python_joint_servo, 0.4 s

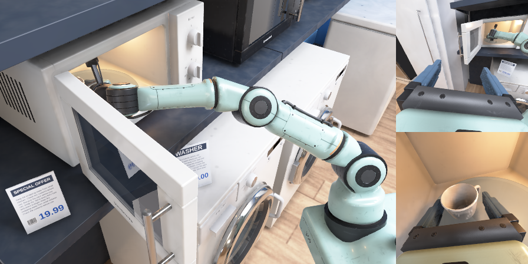R joints 6 47 17 38 84 -54 72, 687 -416 1180, 63 -70 -34, -74 -67 0, 92. L joints 9 -63 -11 135 46 49 90, 186 226 1295, 89 -43 -13, -45 -85 -27, 94. Torso joints 337. Camera 480 364 1692, -12 -75 -65, -99 15 1
right.servo_j([0.103, 0.828, 0.301, 0.672, 1.461, -0.948, 1.251])
right.gripper.move(0.092)
left.servo_j([0.151, -1.106, -0.183, 2.355, 0.801, 0.853, 1.575])
left.gripper.move(0.094)
torso.move(0.337)

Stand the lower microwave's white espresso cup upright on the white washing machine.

right.servo_j([0.100, 0.833, 0.302, 0.664, 1.461, -0.949, 1.248])
right.gripper.move(0.052)
